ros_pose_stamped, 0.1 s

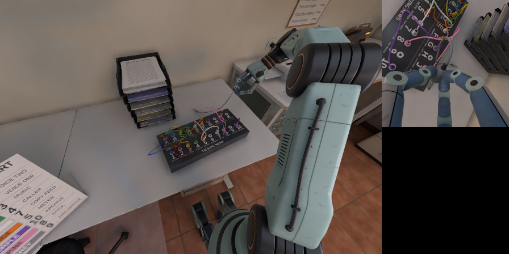R 483 -211 1011, 14 62 -78, 95 14 28, 6, tips 0 -23 146, 4 1 146, -6 1 147. Base. Camera 53 184 1394, 58 -21 -79, -34 -94 0
pose: {position: {x: 0.4828, y: -0.2110, z: 1.0115}, orientation: {x: -0.580, y: -0.742, z: -0.303, w: 0.142}}
gripper: {position: 0.0059}
thumb: {thumb_x: 0.0000, thumb_y: -0.0225, thumb_z: 0.1460}
index: {index_x: 0.0039, index_y: 0.0009, index_z: 0.1462}
middle: {middle_x: -0.0062, middle_y: 0.0011, middle_z: 0.1474}
base: {forward: 0.0000, left: 0.0000, turn_left: 0.000}

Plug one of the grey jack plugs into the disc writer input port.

pose: {position: {x: 0.4392, y: -0.2011, z: 0.9655}, orientation: {x: -0.576, y: -0.688, z: -0.339, w: 0.282}}
gripper: {position: 0.0163}
thumb: {thumb_x: 0.0000, thumb_y: -0.0068, thumb_z: 0.1390}
index: {index_x: -0.0179, index_y: -0.0100, index_z: 0.1304}
middle: {middle_x: 0.0188, middle_y: -0.0108, middle_z: 0.1294}
base: {forward: 0.0000, left: -0.0001, turn_left: 0.000}
